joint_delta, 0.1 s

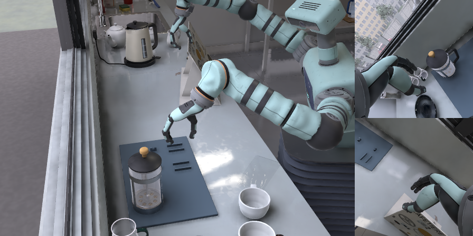R joints 128 53 -90 52 154 -117 64, 616 -190 311, -47 6 -88, 88 10 -46, 40, tips 12 13 105, 18 65 105, 4 66 105. L joints 100 98 -60 90 113 -100 70, 562 464 295, 0 0 -100, -93 -37 0, 46, tips 13 -10 104, 20 -68 105, 5 -68 105. Torso joints 151. Base. Camera 460 1330 889, 11 -85 -52, -99 -11 -2

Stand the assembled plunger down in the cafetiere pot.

R485504500449496451461501t500500500i500501500m500501500 L499511501509507498500501t500500500i500500500m500500500 B500500500
